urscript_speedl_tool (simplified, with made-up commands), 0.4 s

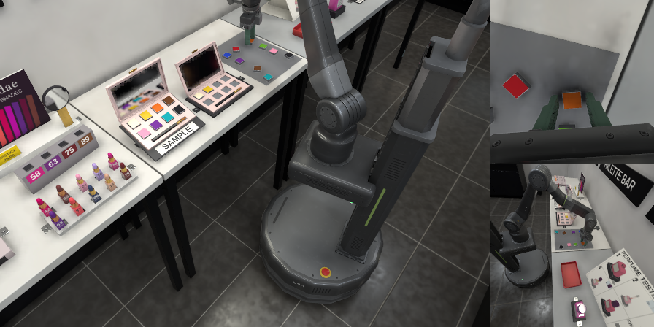R 30 829 1379, 1 100 0, 38 0 93, 41. Camera 1708, 1 77 64, 100 -1 0

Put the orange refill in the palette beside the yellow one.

speedl(in_tool([0.000, -0.002, -0.017, 0.00, 0.00, 0.00]), a=5)
rq_move(195)
